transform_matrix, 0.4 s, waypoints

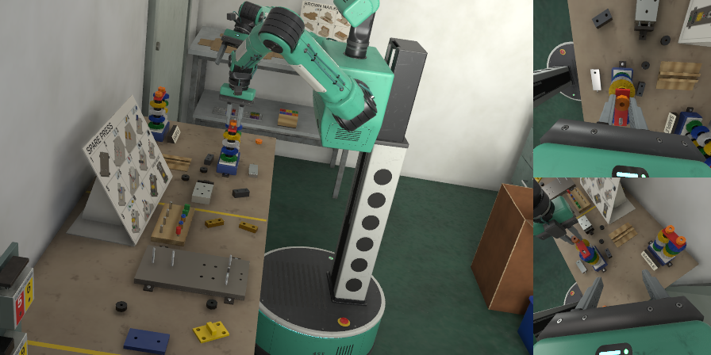R 473 -141 1102, 29 50 -82, 86 -51 0, 73. L 430 101 984, 0 0 -100, 98 -21 0, 24. Base. Camera 488 2007 1771, -9 -89 -46, -99 3 15
right matrix: 0.414 0.862 0.291 0.473 0.703 -0.506 0.499 -0.141 0.578 -0.002 -0.816 1.102; gripper: 0.073
left matrix: 0.209 0.978 0.001 0.430 0.978 -0.209 0.001 0.101 0.001 0.001 -1.000 0.984; gripper: 0.024
base: 0.000 0.000 0.000

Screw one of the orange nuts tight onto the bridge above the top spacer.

right matrix: 0.414 0.862 0.291 0.473 0.704 -0.506 0.499 -0.141 0.578 -0.002 -0.816 1.102
left matrix: 0.784 0.621 0.000 0.430 0.621 -0.784 0.002 0.101 0.001 -0.002 -1.000 0.979; gripper: 0.000
